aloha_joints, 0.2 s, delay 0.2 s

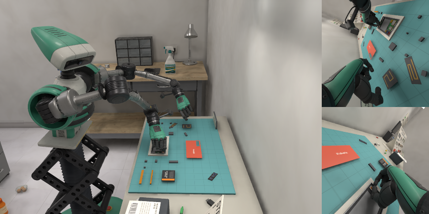R joints 114 -2 -134 87 90 -89 152, 490 -73 25, 6 -16 -99, 35 -92 17, 0, tips 17 37 109, 19 52 111, 7 44 69, -10 41 61, -21 40 55. L joints 91 50 -95 76 122 -46 -90, 625 212 69, 44 0 -90, 0 100 0, 31, tips 16 -15 108, 16 -79 109, 6 -43 74, -10 -40 66, -21 -39 59. Torso joints 261. Base. Camera 583 -1165 752, -8 91 -40, 100 6 -4
[1.586, 0.881, -1.666, 1.318, 2.134, -0.808, -1.566, 0.32, 0.016, -0.015, 0.108, 0.016, -0.079, 0.109, 0.006, -0.043, 0.074, -0.010, -0.040, 0.066, -0.021, -0.039, 0.059, 1.997, -0.033, -2.332, 1.527, 1.567, -1.557, 2.645, 0.00, 0.017, 0.037, 0.109, 0.019, 0.052, 0.111, 0.007, 0.044, 0.069, -0.010, 0.041, 0.061, -0.021, 0.040, 0.055, 0.261, 0.000, 0.000, 0.000]

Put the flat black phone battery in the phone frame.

[1.585, 0.879, -1.666, 1.316, 2.135, -0.808, -1.567, 0.32, 0.015, -0.015, 0.109, 0.016, -0.079, 0.109, 0.006, -0.043, 0.074, -0.010, -0.041, 0.067, -0.022, -0.039, 0.059, 1.978, 0.109, -2.226, 1.577, 1.490, -1.653, 2.628, 0.55, 0.016, 0.001, 0.124, 0.015, 0.093, 0.126, 0.007, 0.044, 0.075, -0.010, 0.042, 0.064, -0.022, 0.040, 0.058, 0.262, 0.000, 0.000, 0.000]
